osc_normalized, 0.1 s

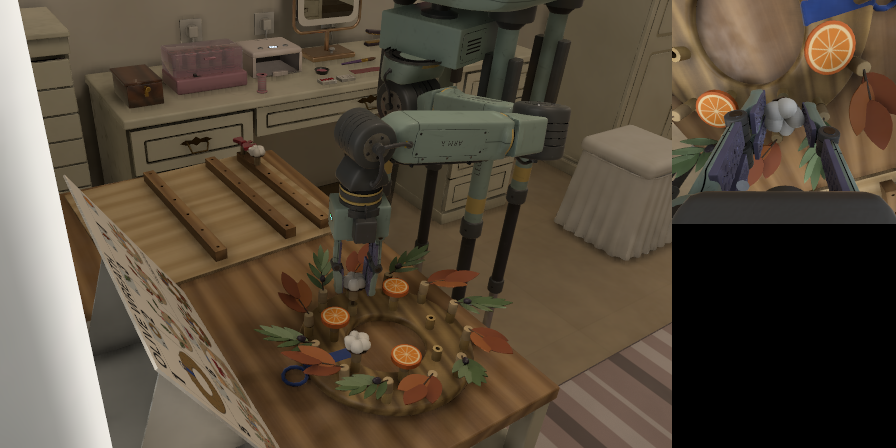R 674 237 85, 0 1 -100, 80 -60 0, 36. Base. Camera 1293 722 672, -65 -55 -52, -67 74 5

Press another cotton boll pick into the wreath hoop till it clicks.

[0.000, 0.000, -0.044, 0.000, 0.000, 0.000, 0.98, 0.000, 0.000, 0.000]
